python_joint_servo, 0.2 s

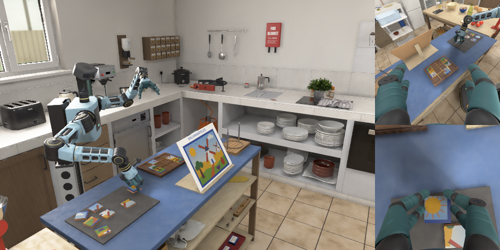R joints 104 117 -115 114 -85 64 -134, 342 -473 63, 31 24 -92, 61 -79 -1, 24, tips 19 -21 129, 19 18 129, -19 33 131, -19 -33 131. L joints 76 39 -30 100 -73 90 -115, 464 83 436, 15 -80 -58, -99 -9 -13, 112, tips 19 66 131, 19 -66 131, -19 -66 131, -19 66 131. Torso joints 727. Base. Camera 389 -1820 848, 17 93 -32, 98 -18 -2
right.servo_j([1.812, 2.046, -2.005, 1.986, -1.479, 1.115, -2.336])
right.gripper.move(0.024)
right.move_thumb(0.019, -0.021, 0.129)
right.move_index(0.019, 0.018, 0.129)
right.move_middle(-0.019, 0.033, 0.131)
right.move_ring(-0.019, -0.033, 0.131)
left.servo_j([1.334, 0.683, -0.532, 1.747, -1.276, 1.563, -2.014])
left.gripper.move(0.112)
left.move_thumb(0.019, 0.066, 0.131)
left.move_index(0.019, -0.066, 0.131)
left.move_middle(-0.019, -0.066, 0.131)
left.move_ring(-0.019, 0.066, 0.131)
torso.move(0.727)
base.move(0.000, 0.000, 0.000)

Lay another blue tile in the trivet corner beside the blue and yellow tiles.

right.servo_j([1.802, 2.014, -1.986, 2.158, -1.644, 1.102, -1.875])
right.gripper.move(0.023)
right.move_middle(-0.019, 0.021, 0.129)
right.move_ring(-0.019, -0.020, 0.129)
